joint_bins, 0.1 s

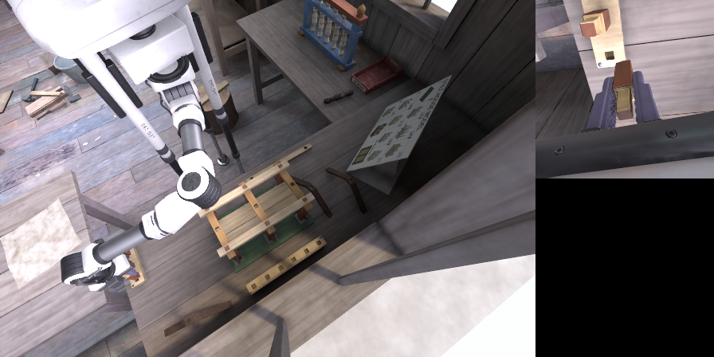R joints 18 93 99 89 88 81 77, 507 -498 112, 1 -1 -100, 6 100 0, 19. Torso joints 660. Base. Camera 895 -154 956, -36 25 -90, 66 75 -6

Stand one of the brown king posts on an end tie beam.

117 132 125 138 124 130 113 2 128 128 128 128
